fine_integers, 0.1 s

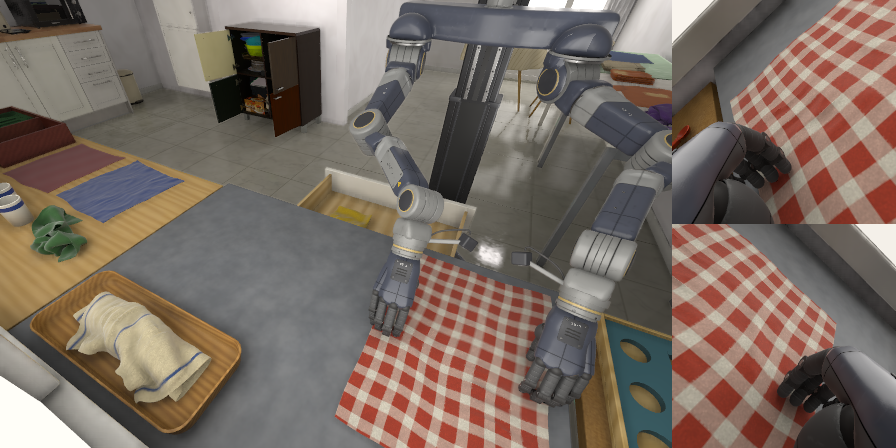R 697 24 815, 0 0 -100, 100 8 0, 53, tips 15 13 124, 21 81 125, 4 81 125, -13 82 122, -27 84 109. L 693 270 815, 1 -1 -100, -100 6 -1, 54, tips 15 -12 124, 21 -81 126, 4 -81 125, -12 -82 122, -27 -84 109. Base. Camera 1081 73 1364, -69 -35 -64, -46 89 1
69678,2403,81459,-21306,-23086,-46,5340,1522,1258,12410,2052,8110,12500,383,8086,12469,-1251,8174,12179,-2725,8425,10941,69346,27048,81488,-21508,22888,-122,5377,1463,-1226,12427,2106,-8113,12554,398,-8093,12498,-1237,-8196,12154,-2734,-8390,10926,0,0,0

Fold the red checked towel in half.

69646,2302,80921,-21282,-23073,63,5413,1523,1165,12411,2052,8118,12500,384,8193,12572,-1311,8111,12240,-2792,8394,10937,69239,27009,80816,-21525,22935,-37,5431,1474,-1202,12441,2108,-8161,12594,386,-8130,12550,-1272,-8140,12165,-2775,-8312,10939,8,2,0
